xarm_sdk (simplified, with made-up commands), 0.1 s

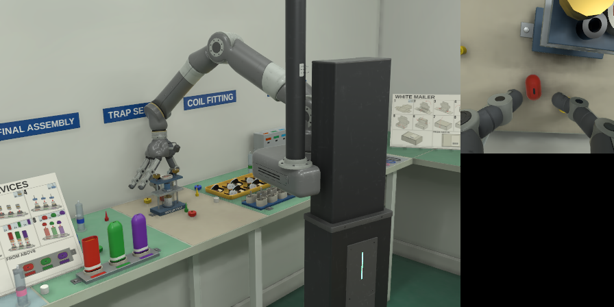R 612 290 869, -15 4 -99, -31 95 8, 38, tips 0 -31 175, 30 125 157, 0 30 178, -30 123 158. Base. Camera -1099 910 1434, 86 -46 -24, -48 -88 -3
arm.set_servo_cartesian([611.6, 290.2, 868.9, 175.2, -7.4, -161.4])
arm.set_gripper_position(210)
arm.move_thumb(0.0, -31.3, 175.4)
arm.move_index(30.3, 124.5, 157.2)
arm.move_middle(0.0, 29.6, 178.1)
arm.move_ring(-30.3, 123.4, 158.2)
base.move(0.0, 0.0, 0.0)

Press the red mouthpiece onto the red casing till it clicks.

arm.set_servo_cartesian([611.5, 288.4, 858.7, 175.4, -7.2, -161.3])
arm.move_thumb(0.0, -32.0, 175.3)
arm.move_index(30.3, 124.0, 157.6)
arm.move_middle(0.0, 29.5, 178.2)
arm.move_ring(-30.3, 125.8, 156.5)
